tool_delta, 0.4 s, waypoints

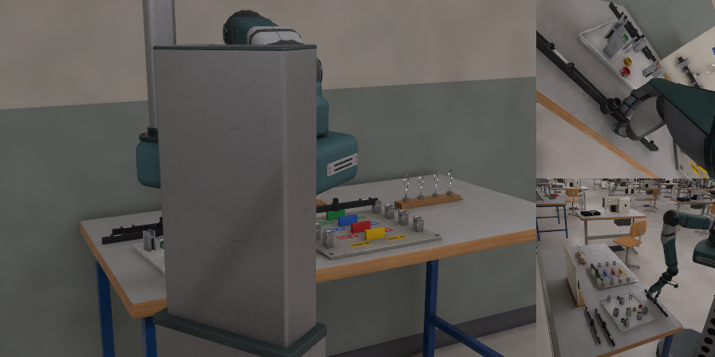R -66 576 1486, 11 99 4, -38 0 93, 25, tips 15 26 124, 22 66 125, 4 67 125. Base. Camera 593, 0 23 97, 100 1 0

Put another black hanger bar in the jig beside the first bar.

R500500500500500500490t500504500i500496500m500494500 B500500500
